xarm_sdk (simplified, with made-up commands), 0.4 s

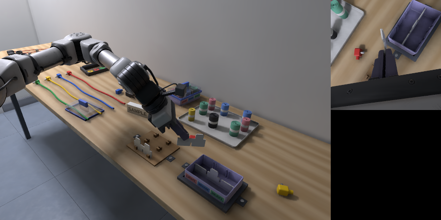R 547 -414 104, 32 -53 -79, -85 -52 0, 2. Base. Camera 67 -637 499, 74 44 -51, 52 -85 1
arm.set_servo_cartesian([546.9, -414.2, 104.5, 180.0, -38.0, -58.5])
arm.set_gripper_position(17)
base.move(0.0, 0.0, 0.0)

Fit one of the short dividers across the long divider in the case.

arm.set_servo_cartesian([524.6, -463.3, 101.7, 180.0, -38.0, -40.7])
arm.set_gripper_position(4)
base.move(-0.2, 0.0, 0.0)
